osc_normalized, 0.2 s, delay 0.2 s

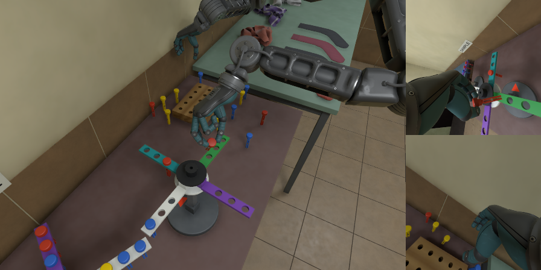R 282 -210 248, 0 0 -100, 57 -82 0, 60, tips 15 9 124, 21 84 125, 4 84 125, -12 85 122. L 446 299 311, 9 47 -88, -98 17 -1, 20, tips 15 -30 124, 23 -65 125, 6 -65 125, -10 -43 56. Base. Camera 669 667 797, -32 -59 -74, -89 46 2

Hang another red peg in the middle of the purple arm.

[0.000, 0.000, 0.000, 0.000, 0.000, 0.000, -0.24, 0.000, 0.000, 0.000, 0.000, 0.000, 0.000, 0.000, 0.000, 0.000, 0.000, 0.000, 0.000, 0.000, 0.196, -0.014, 0.180, -0.058, -0.116, 0.90, 0.000, 0.000, 0.000, 0.000, 0.000, 0.000, 0.000, 0.000, 0.000, 0.000, 0.001, 0.008, 0.000, 0.000, 0.000]
